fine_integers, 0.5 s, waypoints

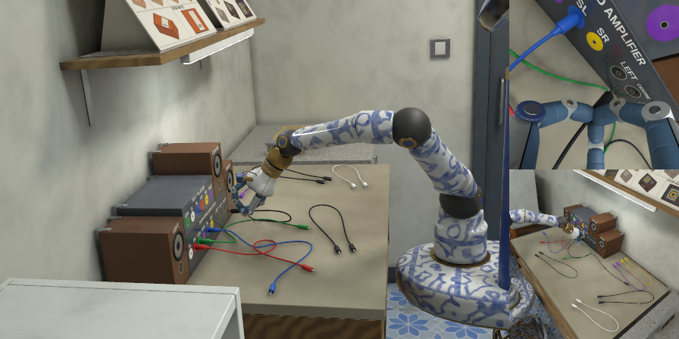R 643 161 74, 61 7 -79, 39 -89 23, 1, tips 0 -9 132, 5 4 129, -8 7 133. Base. Camera 29 1586 687, 35 -89 -30, -94 -34 -8
64340,16056,7445,28065,6919,9916,91,0,-867,13227,547,356,12896,-766,669,13266,0,0,0

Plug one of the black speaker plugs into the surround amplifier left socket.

65740,16149,5999,28057,7025,10053,0,0,-166,12827,147,55,12696,134,-31,12566,8,0,-1
